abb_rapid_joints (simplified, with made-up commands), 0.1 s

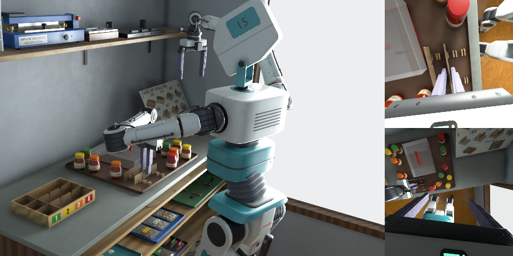R joints 147 8 -122 66 -32 99 -134, 436 -63 1278, 0 0 -100, 0 -100 0, 128. L joints 65 57 -75 122 75 -92 -10, 373 231 888, 0 0 -100, -96 -29 0, 16. Torso joints 391. Base. Camera -920 1262 1679, 67 -67 -33, -69 -72 8
T_ROB_R: MoveAbsJ [147.4,8.1,-122.0,66.4,-31.8,99.4,-133.7], v10, fine, tool0;
T_ROB_R: g_MoveTo 128.0;
T_ROB_L: MoveAbsJ [64.8,56.8,-74.7,122.0,75.5,-92.0,-10.1], v10, fine, tool0;
T_ROB_L: g_MoveTo 15.9;
Set_torso [391.3];
Set_base [0.0,0.0,0.0];

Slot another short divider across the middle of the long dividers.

T_ROB_L: g_MoveTo 0.0;
